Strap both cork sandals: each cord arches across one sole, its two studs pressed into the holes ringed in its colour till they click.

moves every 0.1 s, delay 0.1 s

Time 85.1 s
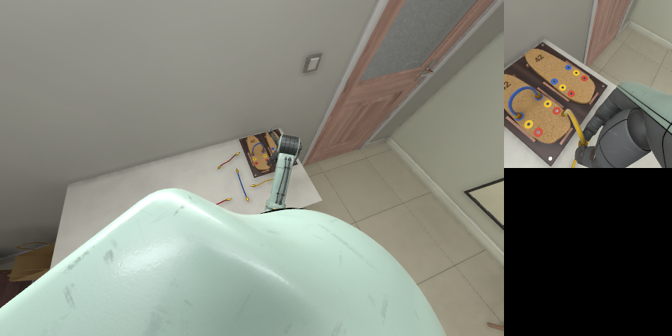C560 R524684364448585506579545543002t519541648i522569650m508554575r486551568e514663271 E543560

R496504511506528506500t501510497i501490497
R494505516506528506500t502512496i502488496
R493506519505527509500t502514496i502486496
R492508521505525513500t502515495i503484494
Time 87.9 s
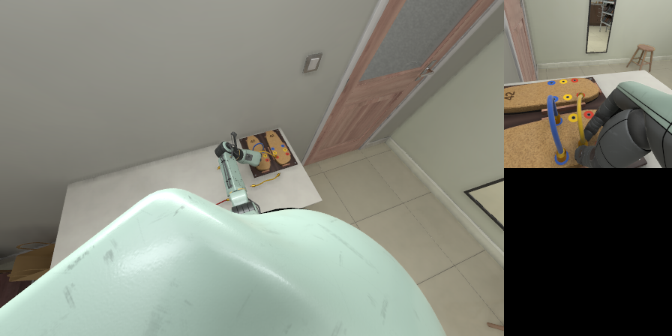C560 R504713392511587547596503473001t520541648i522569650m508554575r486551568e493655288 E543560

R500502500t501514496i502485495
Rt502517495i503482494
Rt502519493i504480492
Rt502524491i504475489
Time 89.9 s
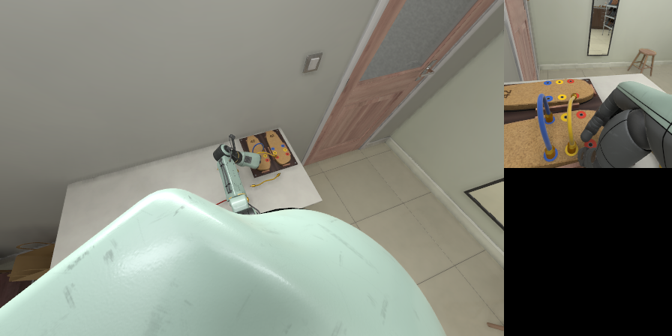C560 R503711386512588546598499478002t515541647i522569650m508554575r486551568e494658283 E543560

R528492504490481484500t503492501i498510500m500499508r500499506
R526496506489481483500m500497508r500499506
R522497505490481483500t502498500i499503500m500499508r500499506
R519496504490481483500m500501505r500499505
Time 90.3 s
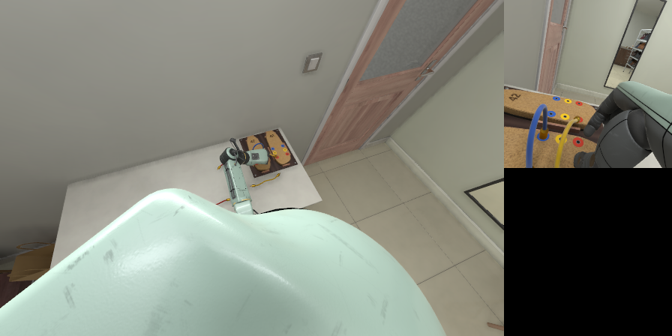C560 R515708387521591536596474508014t518532648i520580650m508552583r487550575e497660278 E543560

R516496503489481483500m500502504r500499504
R515497503489481483500m500500503
R514499503489481482500t500499501m500500502
R512499503489482482500m500500502
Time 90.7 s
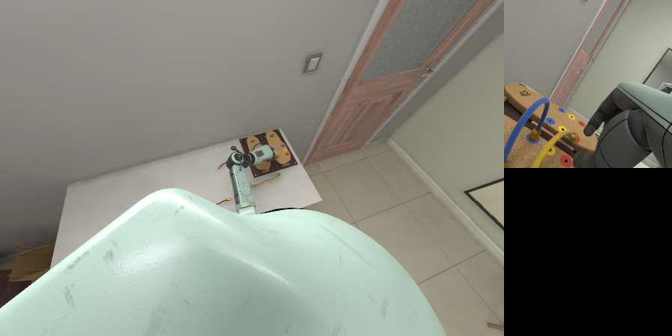C560 R523706388536589528579455541015t519532648i520581650m508552588r487548579e500662273 E543560

R511498502489483482500
R511498502489483483500
R511499502489483483500
R511500501489484483500
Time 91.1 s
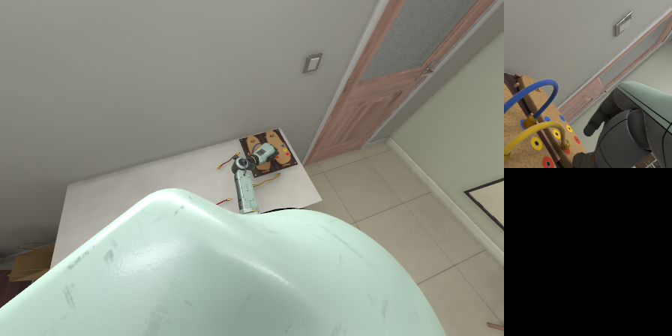C560 R529705389552582524551447568016t519531649i520581650m508553590r487548579e503663268 E543560

R508500501491487486500
R505500501494490490500
R502499501497495495500
R501499500499499498500
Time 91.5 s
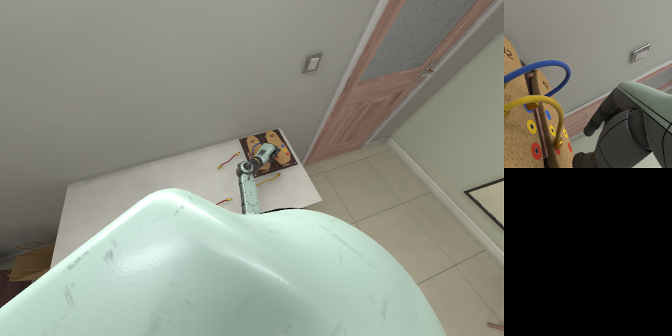C560 R532705390563574525527449582016t519531649i520581650m508553590r487548579e504664264 E543560

hold
hold
R499510506500499500500
R498519513
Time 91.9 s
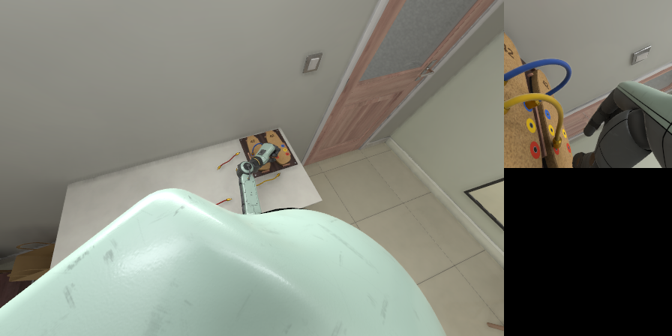C560 R532705390564573525527449582016t519531649i520581650m508553590r487548579e504664264 E543560

R499520513
R499517510
R501512507
R502508504
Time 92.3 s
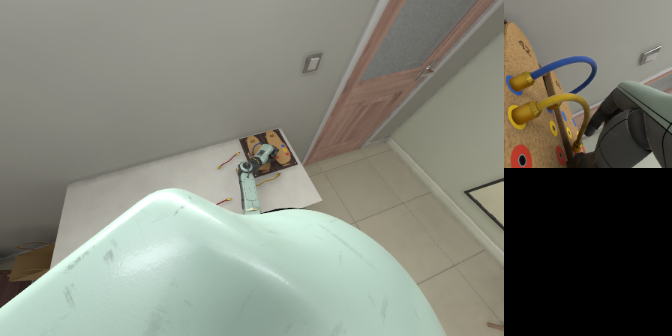C560 R532713395564573525526449582016t519531649i520581650m508553590r487548579e504663271 E543560

R502504501
R501501500
hold
Rt500503500i500499500
Rt501506500i501496500
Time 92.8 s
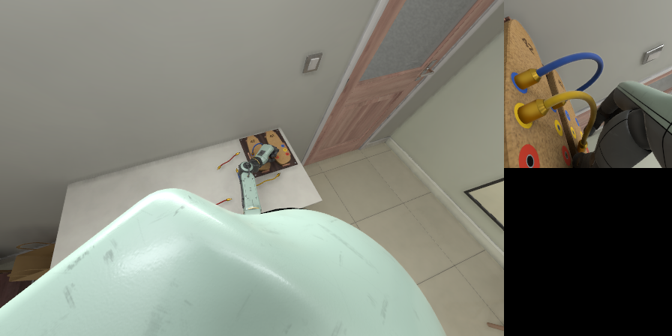C560 R532715396563573525526449582016t519531649i520581650m508553590r487548579e503662273 E543560

Rt501506500
Rt500505500i500496500
Rt500505500i500496500
Rt500505500i500496500
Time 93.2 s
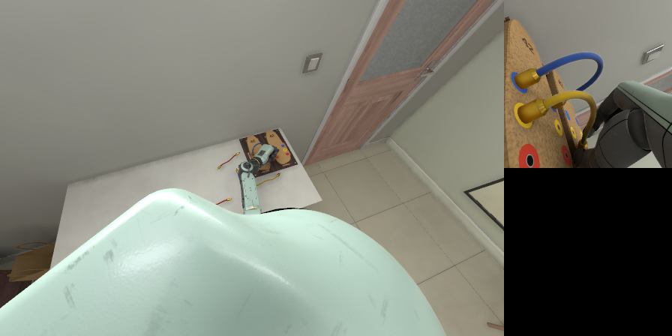C560 R532715396563573525526449582008t520538649i521577650m508553590r487548579e503662273 E543560

Rt500505500i501496500
Rt500505499i501496500
Rt500501499i500499500
Rt501507498i501493498m500500498r500500499
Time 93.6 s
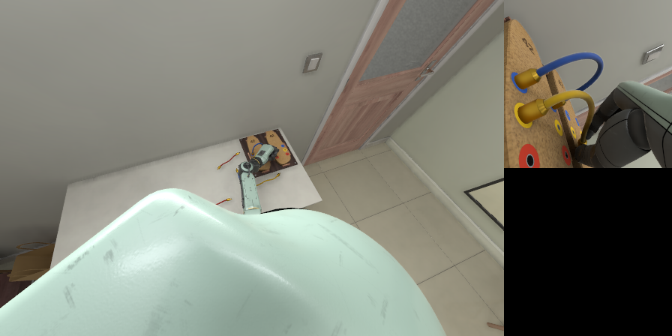C560 R532715396563573525526449582001t520542649i521573650m508553590r487548579e503662273 E543560

Rt501514495i502486495m500499496r500500496
Rt502519493i503482493
Rt502518494m500500496r500500496
R499497500m500500496r500500497
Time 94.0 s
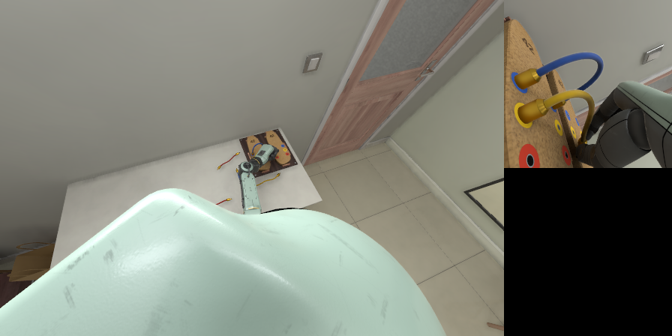C560 R532715396563573525526449582000t520544648i522571650m508552586r487548576e503662273 E543560

R498494500m500500496r500500497
R497491500m500500496r500501497
R496489500
R497493499m500500496r500501497
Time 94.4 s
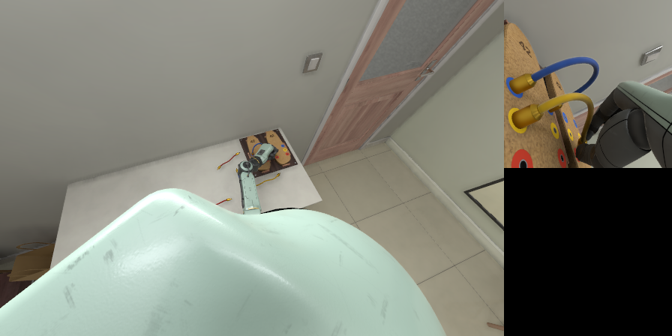C560 R532712396563573525526449582000t520544648i522571650m508552582r487549572e503662272 E543560

R499497500
Rm500501497r500501497
hold
R500500500500500501500
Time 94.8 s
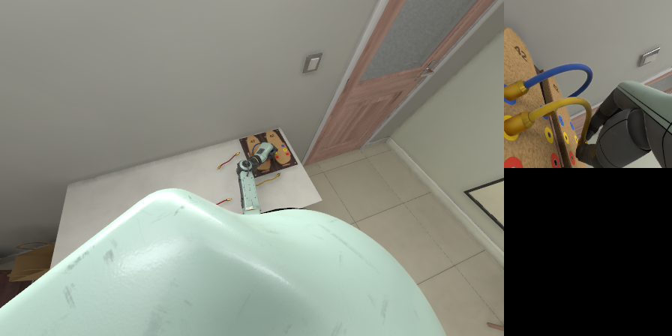C560 R531710396563573525526449582000t520544648i522571650m508553577r487550569e503662272 E543560

R501498500499499507500m500501499r500501499
R502495500498498514500
R501493500498497518500
R500494501498497520500
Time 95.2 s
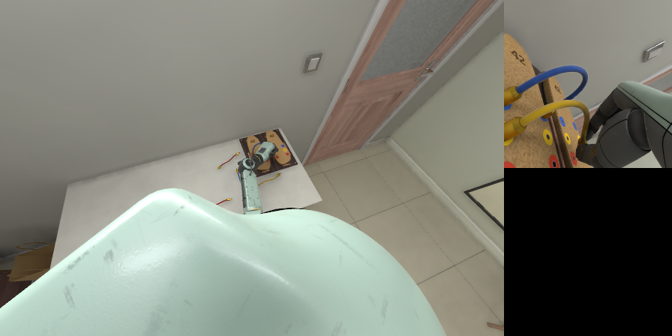C560 R531710396555580525530454583000t520544648i522571650m508554576r487551567e505663270 E543560

R499495501498497521500
R497495502498497521500
R496496503498497522500
R494497503497497523500
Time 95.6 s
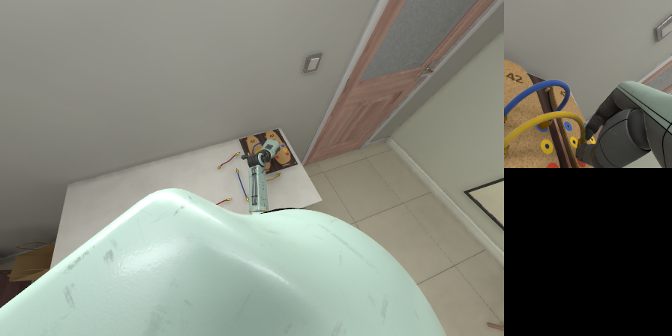C560 R529708396526594524538467586000t520544648i522571650m508554576r487551567e507663269 E543560

R493498503497497524500
R492500502497497524500
R491502502497497524500
R493504502497497521500
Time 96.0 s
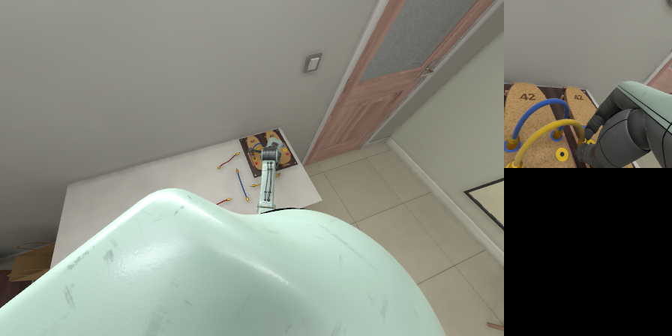C560 R524707398491598520543486589000t520544648i522571650m508554576r487551567e511662272 E543560

R496506501497498516500
R499505500499499509500
Rt503517494
R500500499500500501500
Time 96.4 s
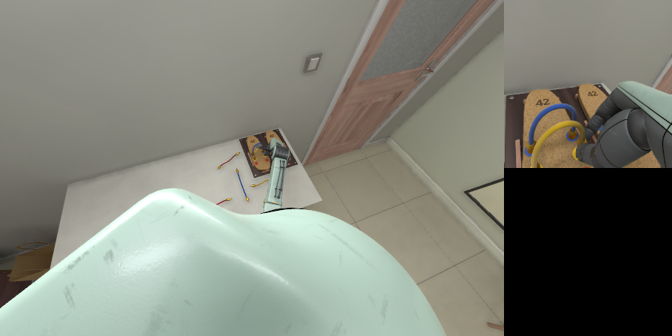C560 R521709398467593516541499591000t520544648i522571650m508554576r487551567e514661275 E543560

hold
hold
R500503499502500503500
R501506499504500505500t504523491i504477491
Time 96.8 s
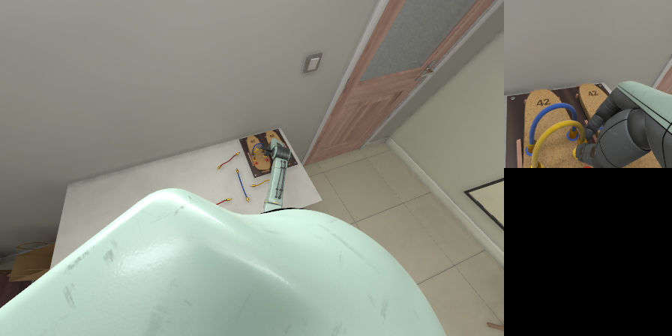C560 R521709398466593516541499591000t520544648i522571650m508554576r487551567e514661275 E543560

R501507499504500504500t504525490i504476490
R501505500
R500505500i503475490
R500505500
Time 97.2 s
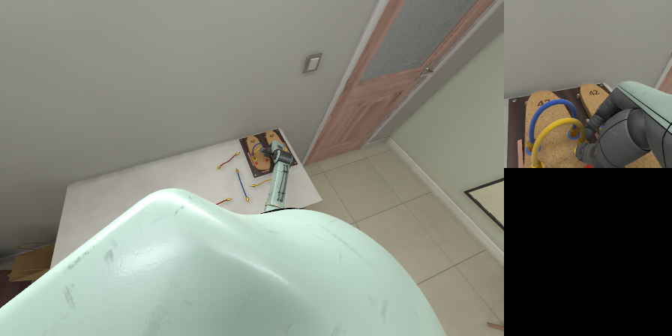C560 R521712398461590520541497591000t520545648i522571650m508554576r487551567e515662274 E543560

R500505500
R500506500
hold
hold
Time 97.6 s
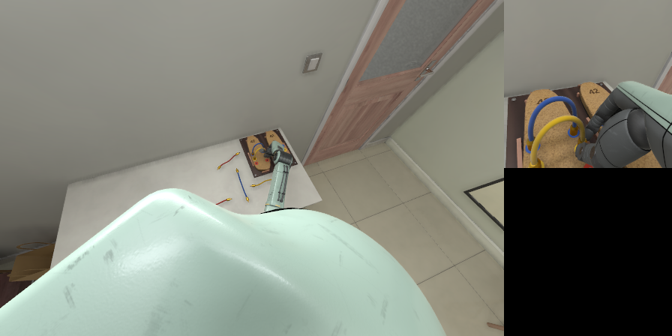C560 R521713398461590521541497591000t521545648i521571650m508554576r487551567e515662274 E543560

hold
hold
R499506500t503526490i505474489
R499510500
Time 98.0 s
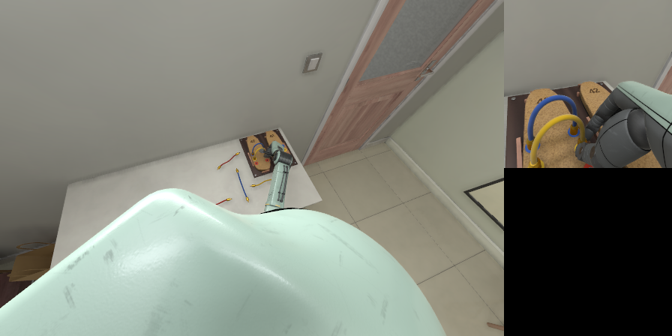C560 R521714398461590521541497591000t521545648i521571650m508554576r487551567e515662274 E543560

R499513499
R499513500i504473488
R499512500
R498511500t502527489i505474489
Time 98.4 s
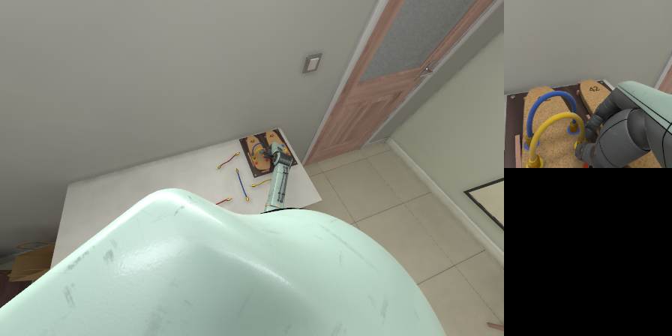C560 R522715399461590521542496591000t521545648i521571649m508554576r487551567e515662274 E543560

hold
hold
R498506501t500514495i502487495
R499502501t499500500i499500500
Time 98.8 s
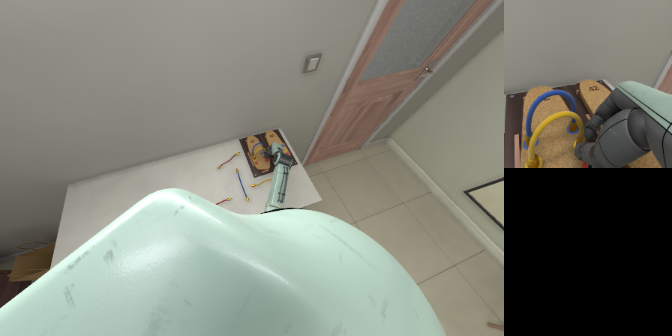C560 R522716398461590521542496591000t523545648i523571650m508554576r487551567e515662274 E543560

R499501501t500499500i499500500
R501500500499500499500i499500500
R510492496499499497500t500499500i499500500
R517483490500498495500i500501500
